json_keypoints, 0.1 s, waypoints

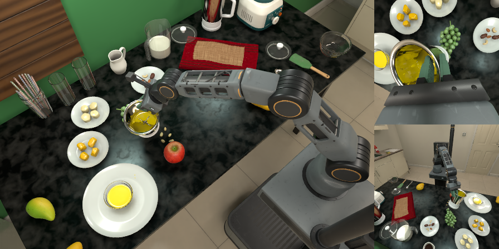R 635 338 210, 49 33 -81, 64 -77 7, 16. Camera 88 589 1056, 39 -32 -86, -64 -77 -1
{"arm": {"points": [576.0, 298.6, 307.0, 623.2, 351.9, 208.7, 645.9, 324.4, 211.2]}}

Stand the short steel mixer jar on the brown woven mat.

{"arm": {"points": [578.8, 238.8, 312.7, 640.4, 278.1, 217.0, 649.4, 259.9, 217.5]}}
